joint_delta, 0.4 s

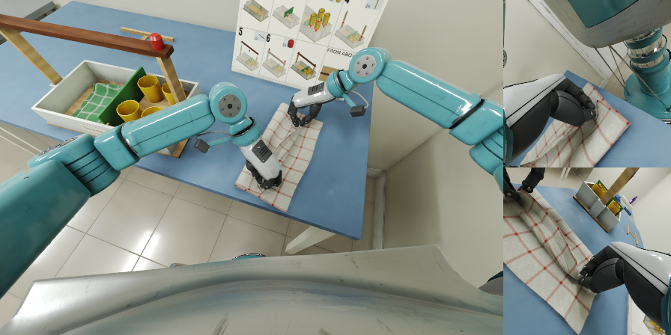R joints 66 45 -65 88 90 -59 -38, 535 -183 27, 0 0 -100, 35 94 0, 0, tips 15 42 123, 21 54 125, 4 53 124. L joints 65 12 -73 93 89 -80 -60, 352 -48 23, 0 1 -100, 67 74 0, 0, tips 15 -42 123, 21 -55 125, 5 -54 124. Torso joints 273. Base. Camera 146 -5 489, 47 -4 -88, -8 -100 0

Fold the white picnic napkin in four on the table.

R500500500500500500500550t500472501i500525500m500526501 L500500500500500500500551t500527502i500475501m499474502
